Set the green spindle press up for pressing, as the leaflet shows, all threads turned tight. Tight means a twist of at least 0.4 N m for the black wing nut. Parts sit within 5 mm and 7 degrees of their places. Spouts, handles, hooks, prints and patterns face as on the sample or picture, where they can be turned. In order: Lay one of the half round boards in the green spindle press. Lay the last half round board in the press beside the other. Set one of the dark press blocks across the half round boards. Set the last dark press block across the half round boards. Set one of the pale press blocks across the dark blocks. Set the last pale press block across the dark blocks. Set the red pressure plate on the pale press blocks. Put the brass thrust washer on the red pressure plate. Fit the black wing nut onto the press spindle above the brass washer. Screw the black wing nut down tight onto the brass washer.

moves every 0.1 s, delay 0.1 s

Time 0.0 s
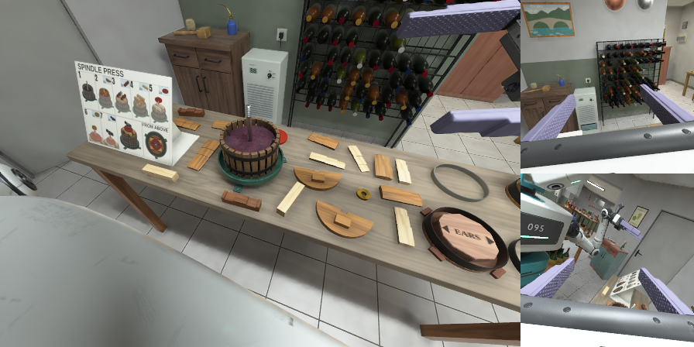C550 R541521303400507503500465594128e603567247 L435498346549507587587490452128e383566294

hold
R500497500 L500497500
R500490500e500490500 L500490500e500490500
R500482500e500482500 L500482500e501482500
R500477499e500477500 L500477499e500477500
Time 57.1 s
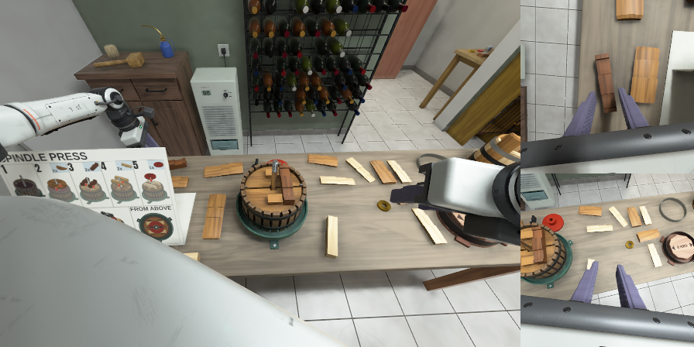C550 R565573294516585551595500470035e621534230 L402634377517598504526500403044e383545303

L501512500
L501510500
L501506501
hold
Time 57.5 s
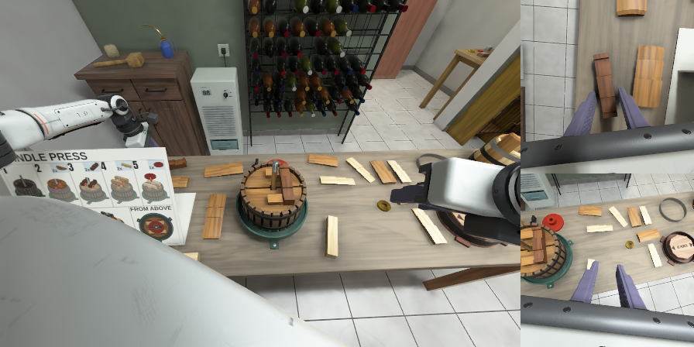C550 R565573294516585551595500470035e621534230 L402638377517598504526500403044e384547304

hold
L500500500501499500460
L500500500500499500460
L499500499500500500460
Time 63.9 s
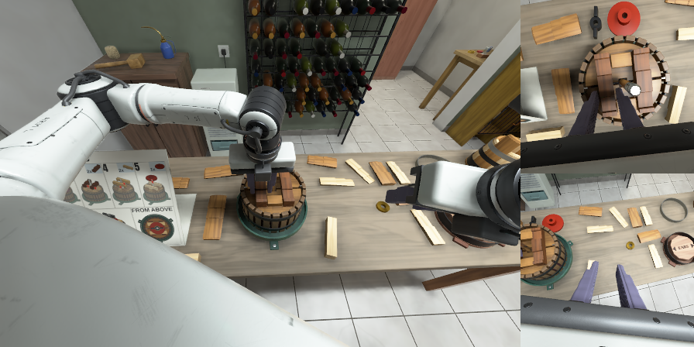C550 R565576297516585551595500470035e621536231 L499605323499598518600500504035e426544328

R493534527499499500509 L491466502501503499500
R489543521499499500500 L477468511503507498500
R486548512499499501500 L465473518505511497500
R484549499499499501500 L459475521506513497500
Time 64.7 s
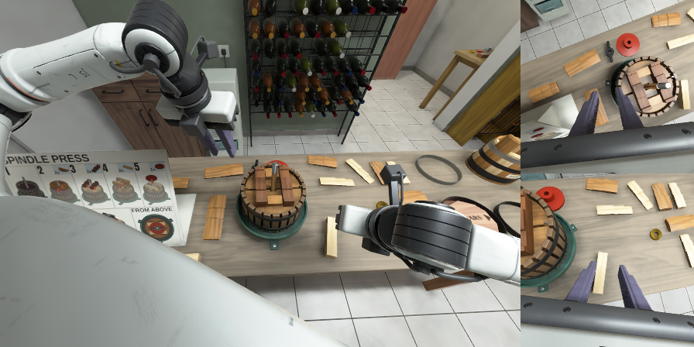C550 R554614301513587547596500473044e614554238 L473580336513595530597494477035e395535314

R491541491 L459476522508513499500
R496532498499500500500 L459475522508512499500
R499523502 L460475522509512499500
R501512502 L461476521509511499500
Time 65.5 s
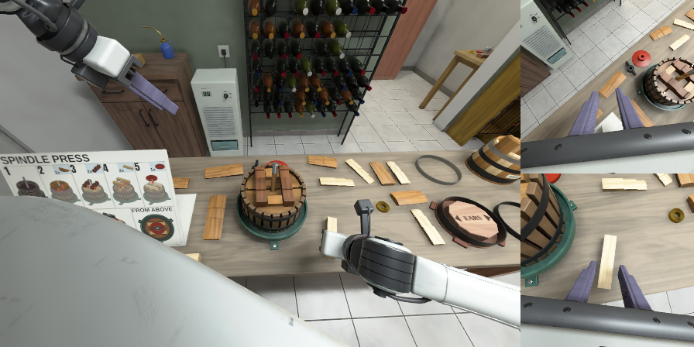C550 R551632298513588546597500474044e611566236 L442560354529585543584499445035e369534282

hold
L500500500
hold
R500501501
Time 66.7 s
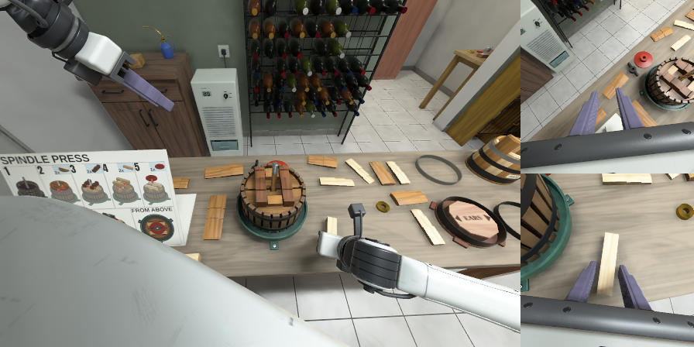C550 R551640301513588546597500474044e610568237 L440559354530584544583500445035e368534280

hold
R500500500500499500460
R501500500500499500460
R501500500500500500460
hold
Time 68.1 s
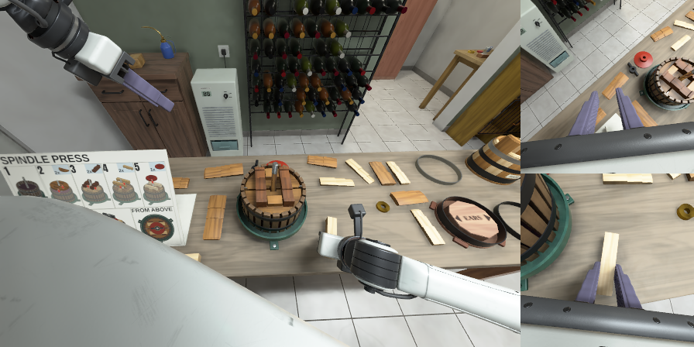C550 R552640300512588546597500475027e610568236 L440559354530584544583500445035e368534280

R500481501
R500472505499497500500
R500467509497493499500
R501469516495489498500
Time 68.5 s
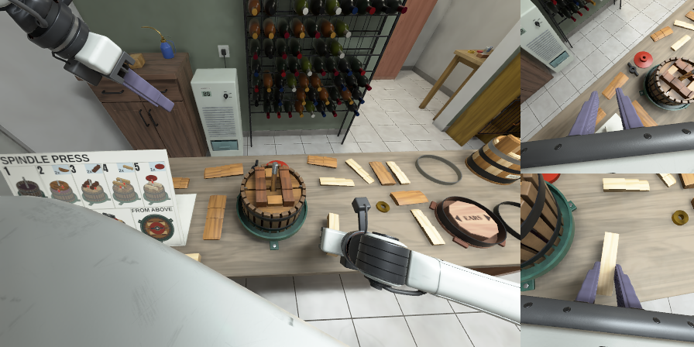C550 R552632301511588546597500476027e611565237 L440559354530584544583500445035e368534280

R501474521494485498500
R501477523494483499500
R502477523495483499500
R502477523496483499500
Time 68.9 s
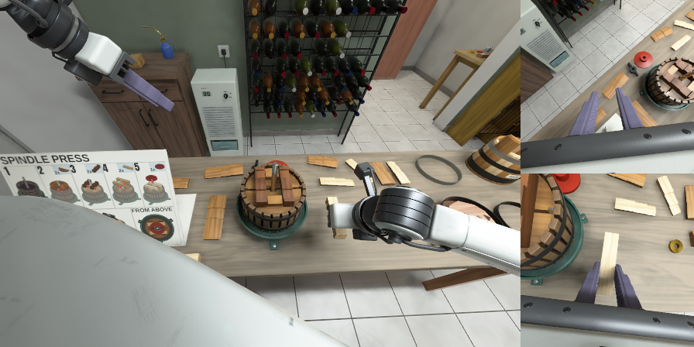C550 R552620309504592540600496497027e612554242 L440559354530584544583500445035e368534280

R501477523496483499500
R501477523497482499500
R502477522497482500500
R502477522497482500500
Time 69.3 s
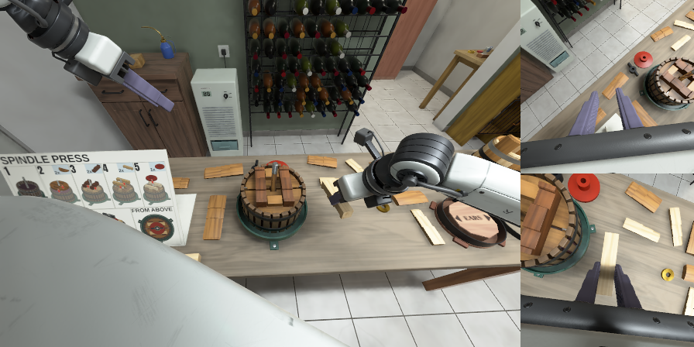C550 R553610320496594534597496524027e611547246 L440559354530584544583500445035e368534280

R501477522497482500500
R500478522498482500500
R499480520498482501500
R495482518499482501500
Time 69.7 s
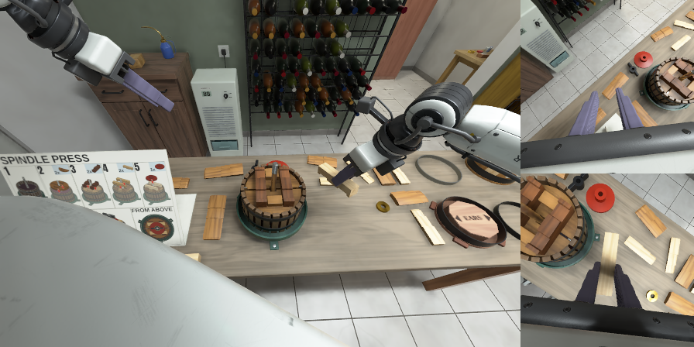C550 R553600329487595527587498550027e607541251 L440559354530584545583500445035e368534280

R492484516499482501500
R488488513500483501500
R484491511500483502500
R480493508500482503500
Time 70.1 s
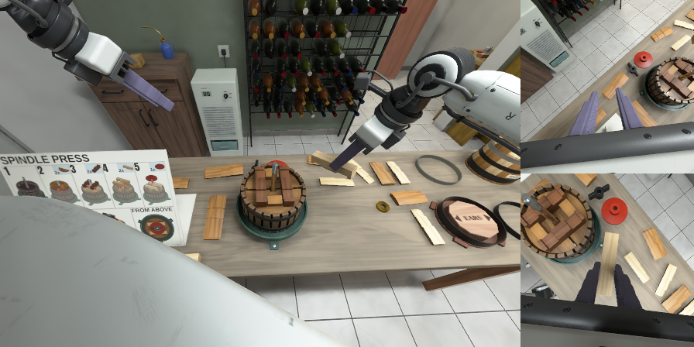C550 R550593336478596520570501571027e601539258 L440559354530584544583500445035e368534280

R478496506500482503500
R474500503501482503500
R470501501501482503500
R468503499502483504500
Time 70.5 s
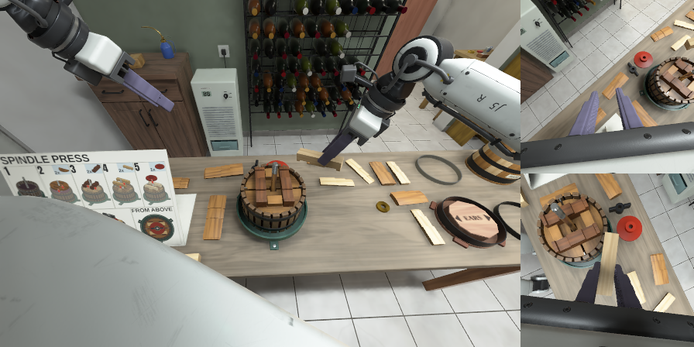C550 R540591339469594513548504588027e593539264 L440559354530585544583500445035e368534280

R466505498502483505500
R466506498502483505500
R465505498502483505500
R466505498503484505500
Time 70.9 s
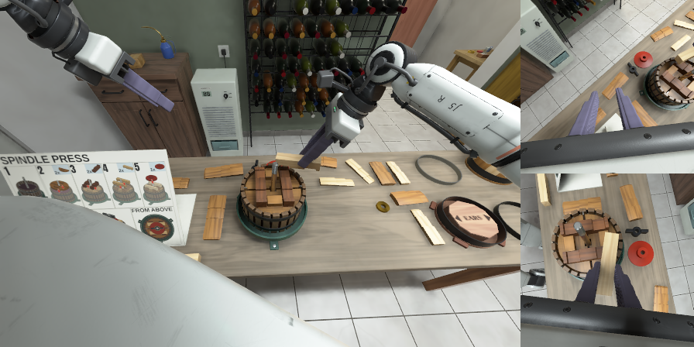C550 R525593339461592506523504597027e585542268 L440559354530585544583500445035e368534280

R469504498503485505500
R476503498503488504500
R484503499502492503500
R492501500
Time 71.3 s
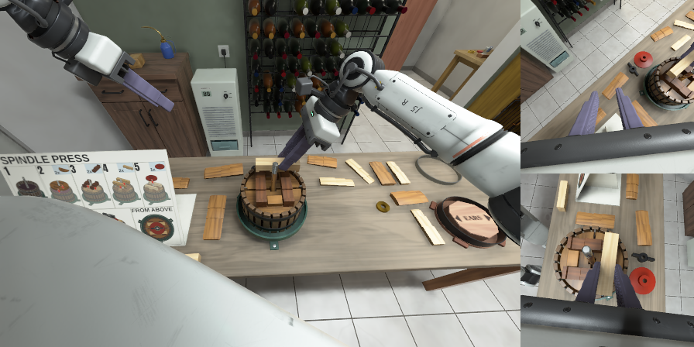C550 R512595338454589500500501600027e577544272 L440559354530585544583500445035e368534280

hold
R500499500500500500500
R500500500
hold
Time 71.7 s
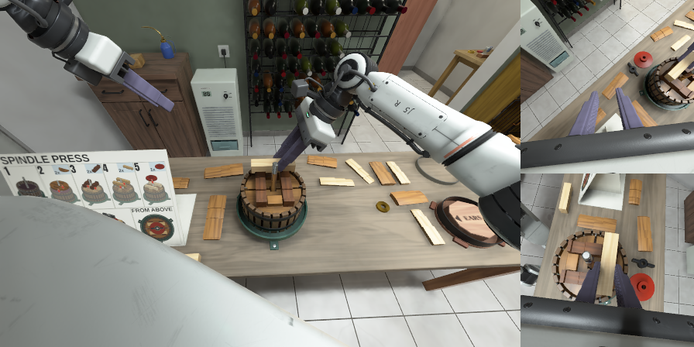C550 R510595338453588499497500600027e576545272 L440559354530584544583500445035e368534280

R500502499
R501504499
R501508499500501500500
R500511500
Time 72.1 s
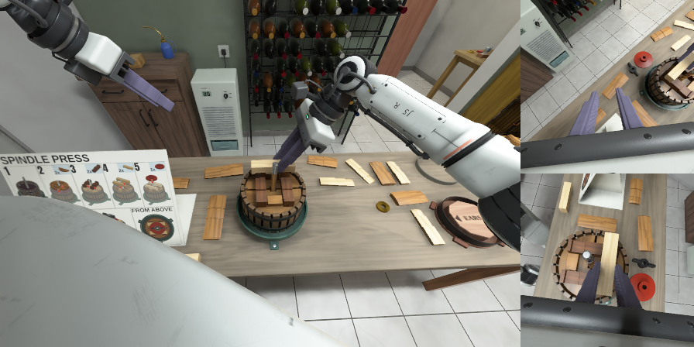C550 R510597338453588499497500600027e576545272 L440559354530584544583500445035e368534280

R500510500
R500509500
R500508500
R500507500
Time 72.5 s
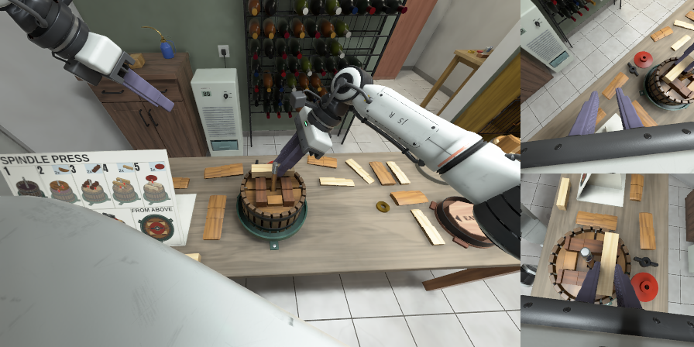C550 R510601337453588499498500600027e576548272 L440559354530584544583500445035e368534280

hold
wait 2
R500501500500500500510
R500501500500500500508
hold
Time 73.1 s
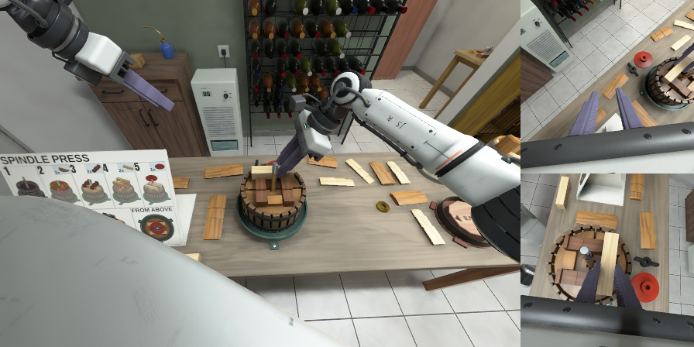C550 R510603338452588499498500600027e576549271 L440559354530584544583500445035e368534280

hold
hold
hold
R500498500
R503492500
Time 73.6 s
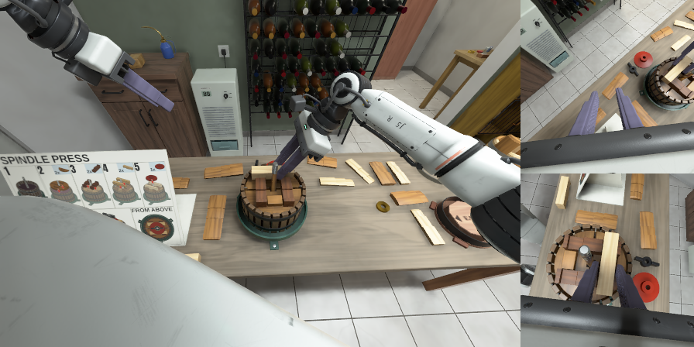C550 R510603337452588499498500600035e576549271 L440559354530584544583500445035e368534280

R505484499
R508475496
R511471490
R512481473499500501500
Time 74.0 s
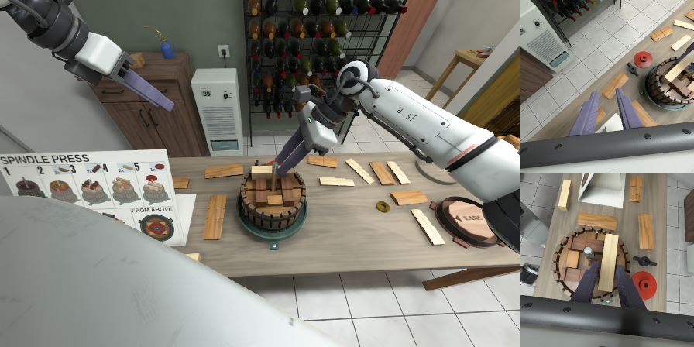C550 R512596337452588499498500600035e579546271 L440559354530584544583500445035e368534280

R511493457499499502500
R509500449499499503500
R505502449499499503509
R495506451499499503500
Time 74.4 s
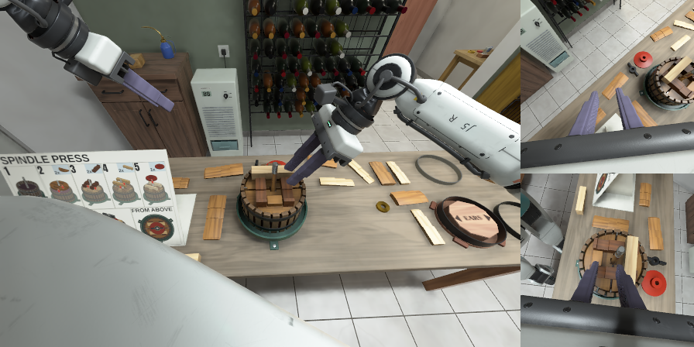C550 R517591321450587499498500600035e594547262 L440559354530584544583500445035e368534280

R484511455499499503500
R471516464499499503500
R461519475
R455521483499499502500
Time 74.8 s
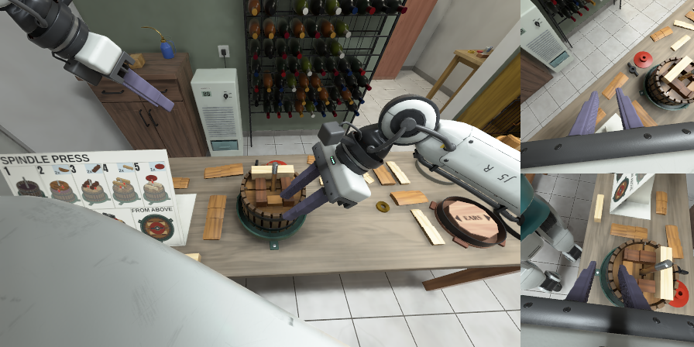C550 R510595302447585499497500600044e602553255 L440559354530584544583500445035e368534280

R454521488499499503500e478512514
R454521490500499503500
R454520490
R453520490500500502500
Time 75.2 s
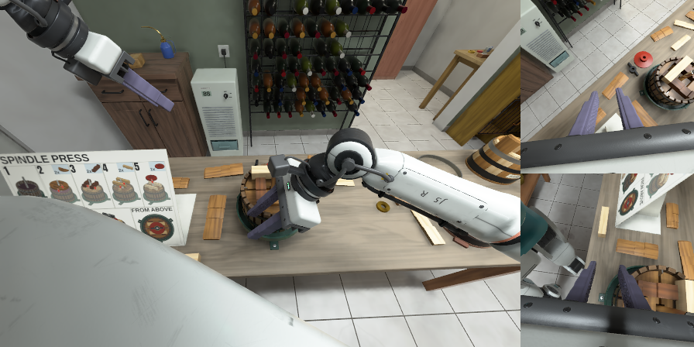C550 R490604296444583497495500600044e592558260 L440559354530585544583500445035e368534280

R454521490500500503500
R455521490500500503500
R454521491
R454521491501500502500
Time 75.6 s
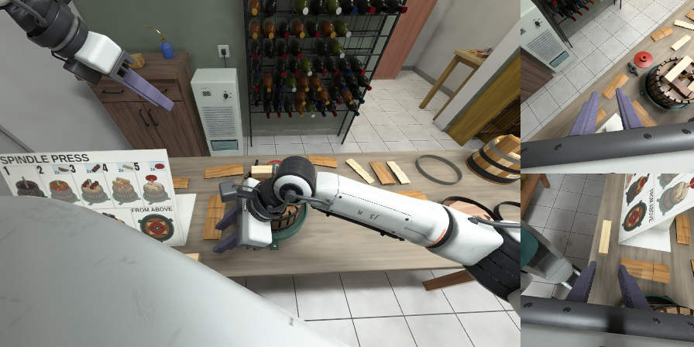C550 R470614291442581497495501600044e578565266 L440559354530585544583500445035e368534280

R455521490501500503500
R462523492
R471525495500500501500
R481523497500500501500
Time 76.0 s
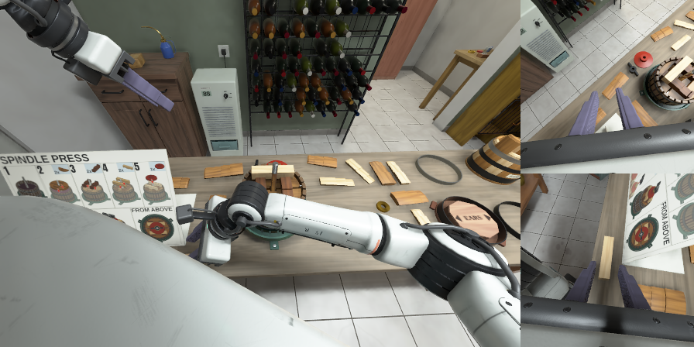C550 R450624287440580497495500600044e563571268 L440559354530585544583500445035e368534280

R489518498
R496510500
hold
hold
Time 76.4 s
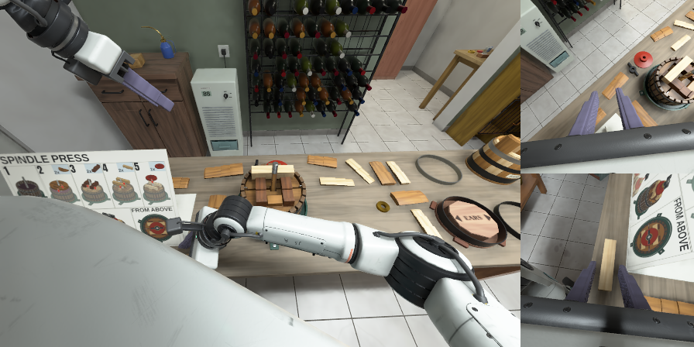C550 R444631287439579497495500600044e557575266 L440559354530585544583500445035e368534280

hold
Re499506496
Re497515491
Re495520487
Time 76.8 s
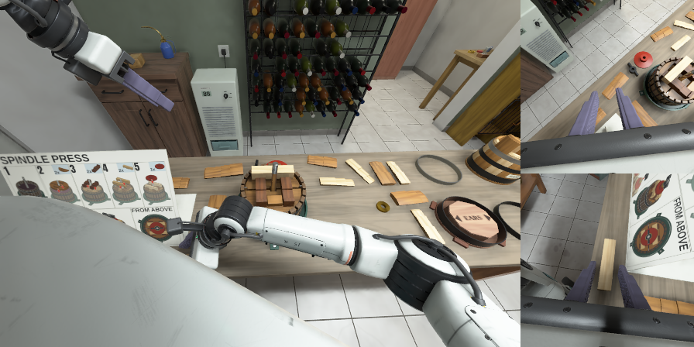C550 R444631287439579497495500600044e557576266 L440559354530584544583500445035e368534280

Re494521485
R500501500e493520485
R499505500e493514489
R497509500
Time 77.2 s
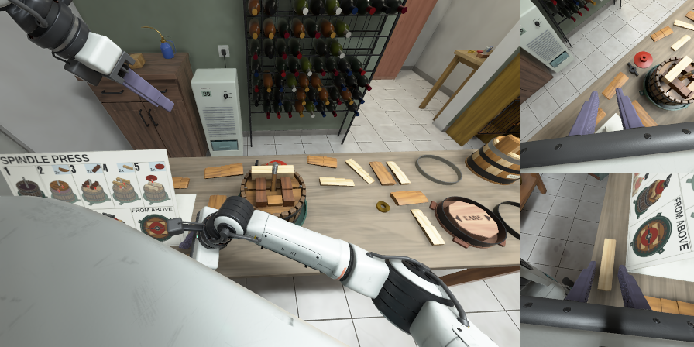C550 R444632287439579497495500600044e555585259 L440559354530584544583500445035e368534280

R495512500
R494514499
R495512500
R497510500
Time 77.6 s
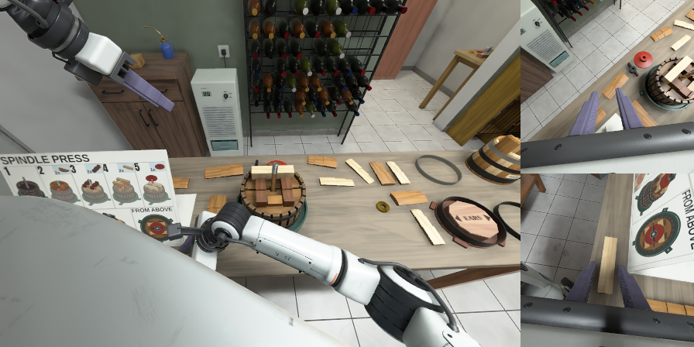C550 R442637287439579497495500600044e552588257 L440560354530585544583500445035e368534280

hold
R500502500
R500500500500500500460
R500500500500499500460
R500500500500499500460
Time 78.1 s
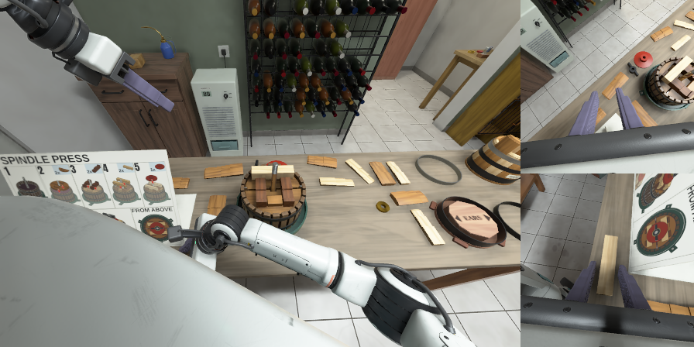C550 R442639287439579497495500600044e551588257 L440560354530584544583500445035e368534280

R500500500500500500462
hold
hold
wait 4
R500491500e498503498
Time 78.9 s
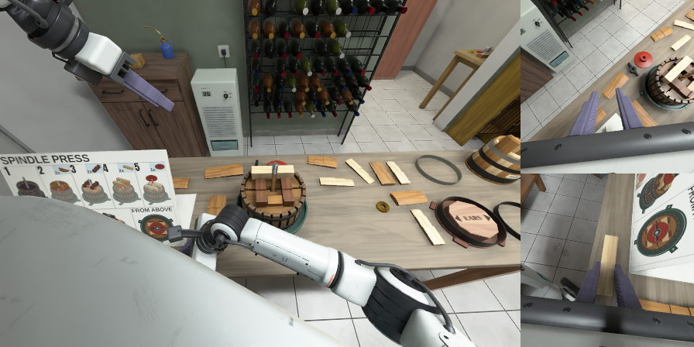C550 R442639287439579496494500600027e551588257 L440560354530584544583500445035e368534280

R501480501e499503498
R507469501e507494506
R516462501
R528463502
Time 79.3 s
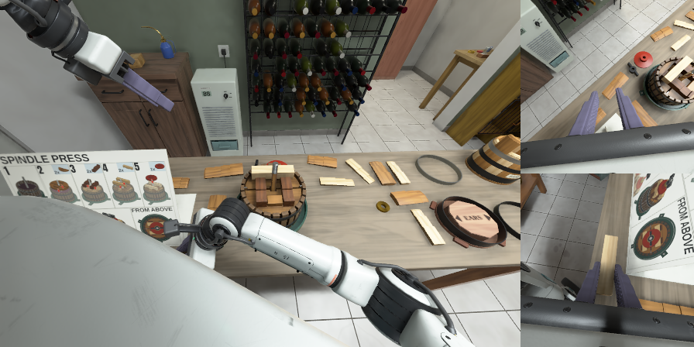C550 R443631287439579497494500600027e552588257 L440559354530584544583500445035e368534280

R536465502
R540466503500500500500
R540467504
R541469506499501499500
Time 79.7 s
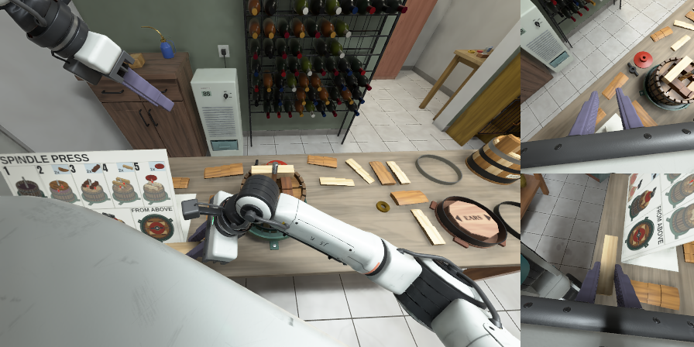C550 R458615288439579497495499600027e565582260 L440559354530584544583500445035e368534280

R542470508
R542473513
R543477518
R543481524e521488496
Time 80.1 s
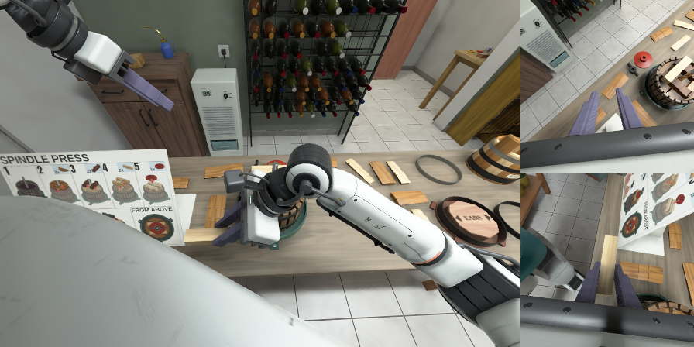C550 R476602291439580497496500600027e578576259 L440559354530584544583500445035e368534280

R542486528500500499500e517489497
R540491532
R538495534500501499500
R535497535
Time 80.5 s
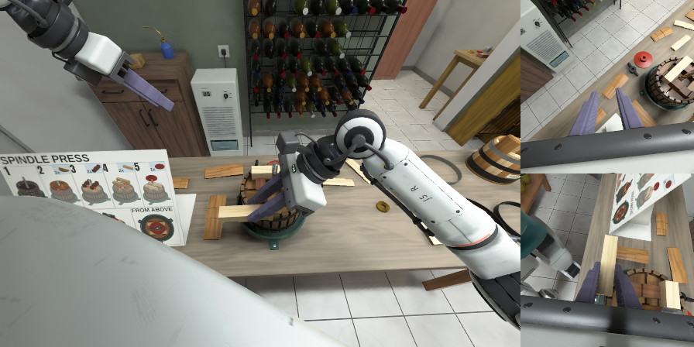C550 R495596303440580497495500600027e586571258 L440559354530584544583500445035e368534280

R532500533
R524500526
R515500517
R507500509
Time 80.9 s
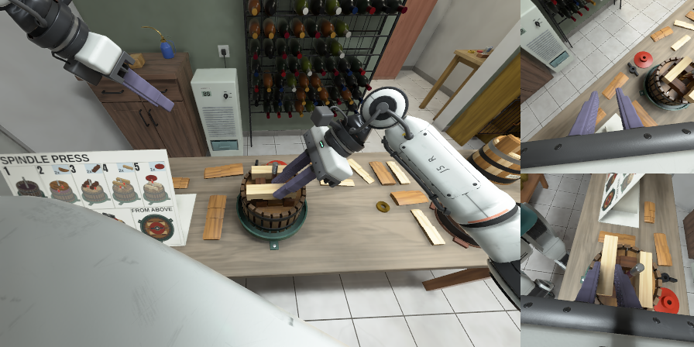C550 R508595316440580497496501600027e588566260 L440559354530584544583500445035e368534280

hold
hold
hold
R501502501500501501500
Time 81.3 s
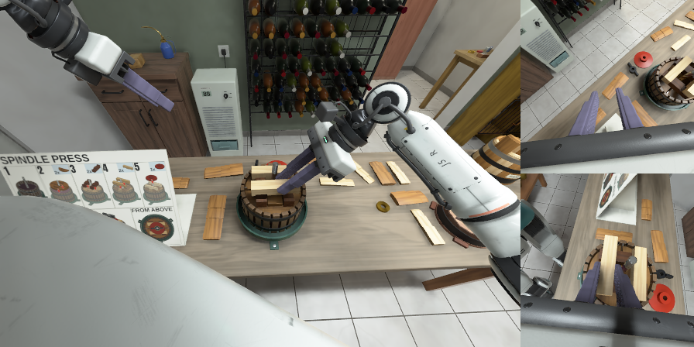C550 R510595319440580498496500600027e588565260 L440559354530584544583500445035e368534280

R501504501500502502500
R501508501
R500511500
R500511500
